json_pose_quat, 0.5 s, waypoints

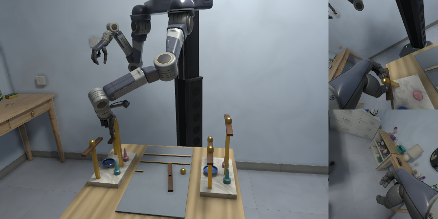R 332 -330 393, 0 0 -100, 100 0 0, 30, tips 15 24 125, 24 70 126, 7 69 125, -10 40 66, -21 39 59. L 487 202 134, 0 0 -100, 48 88 0, 19, tips 14 -30 124, 24 -63 125, 6 -64 126, -11 -43 56, -22 -41 51. Base. Camera 802 1185 605, -49 -80 -34, -84 54 -5
{"right": {"position": [0.332, -0.330, 0.393], "rotation": [0.001, -0.708, -0.706, 0.003], "gripper": 0.030, "thumb": [0.015, 0.024, 0.125], "index": [0.024, 0.070, 0.126], "middle": [0.007, 0.069, 0.125], "ring": [-0.010, 0.040, 0.066], "little": [-0.021, 0.039, 0.059]}, "left": {"position": [0.487, 0.202, 0.134], "rotation": [0.002, -0.248, -0.969, -0.001], "gripper": 0.019, "thumb": [0.014, -0.030, 0.124], "index": [0.024, -0.063, 0.125], "middle": [0.006, -0.064, 0.126], "ring": [-0.011, -0.043, 0.056], "little": [-0.022, -0.041, 0.051]}, "base": [0.000, 0.000, 0.000]}

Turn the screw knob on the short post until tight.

{"right": {"position": [0.331, -0.329, 0.394], "index": [0.023, 0.070, 0.126], "middle": [0.006, 0.069, 0.125], "little": [-0.022, 0.039, 0.060]}, "left": {"position": [0.486, 0.203, 0.133], "rotation": [0.000, 0.239, -0.971, -0.002], "gripper": 0.028, "thumb": [0.015, -0.025, 0.124], "index": [0.024, -0.068, 0.125], "middle": [0.006, -0.068, 0.126], "ring": [-0.010, -0.041, 0.061], "little": [-0.022, -0.040, 0.056]}}
